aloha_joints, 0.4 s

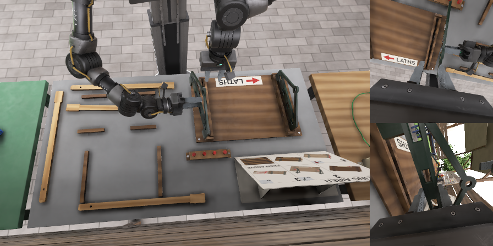R joints 27 25 -52 83 -40 22 112, 457 13 132, 5 99 -13, 0 13 99, 34. L joints 106 8 -109 113 -69 8 4, 439 64 278, 0 0 -100, -16 -99 0, 36. Torso joints 885. Base. Camera 828 -149 920, -35 10 -93, 23 97 2
[1.843, 0.145, -1.909, 1.968, -1.196, 0.139, 0.074, 0.33, 0.477, 0.436, -0.911, 1.454, -0.705, 0.385, 1.956, 0.31, 0.885, 0.000, 0.000, 0.000]

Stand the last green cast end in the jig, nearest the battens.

[1.842, 0.142, -1.909, 1.966, -1.197, 0.138, 0.074, 0.33, 0.342, 0.349, -0.863, 1.501, -0.570, 0.352, 1.924, 0.00, 0.886, 0.000, 0.000, 0.000]
